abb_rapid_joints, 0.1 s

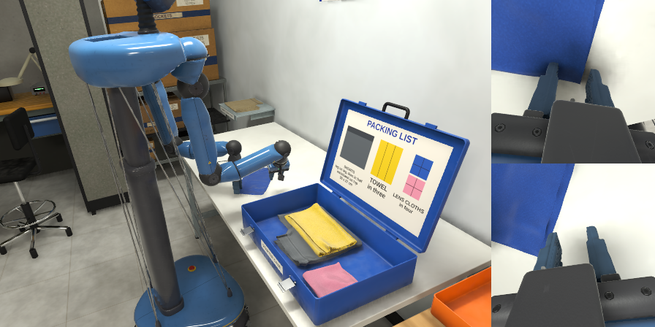R joints 16 -2 107 32 -99 -77, 451 -201 85, 20 49 -85, 92 -38 0, 33. L joints -54 3 95 -2 -99 5, 305 -86 20, 2 2 -100, -75 -66 -3, 36. Torso joints 728. Base. Camera -447 -1327 850, 49 76 -43, 82 -57 -7
T_ROB_R: MoveAbsJ [16.3,-2.2,107.1,32.4,-99.4,-76.9], vmax, fine, tool0;
T_ROB_R: g_MoveTo 33.4;
T_ROB_L: MoveAbsJ [-54.5,3.3,95.3,-1.9,-98.9,5.1], vmax, fine, tool0;
T_ROB_L: g_MoveTo 36.3;
Set_torso [727.8];
Set_base [0.0,0.0,0.0];

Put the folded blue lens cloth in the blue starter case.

T_ROB_L: MoveAbsJ [-54.4,3.2,93.9,-1.9,-97.3,5.2], vmax, fine, tool0;
Set_base [0.0,0.1,0.0];
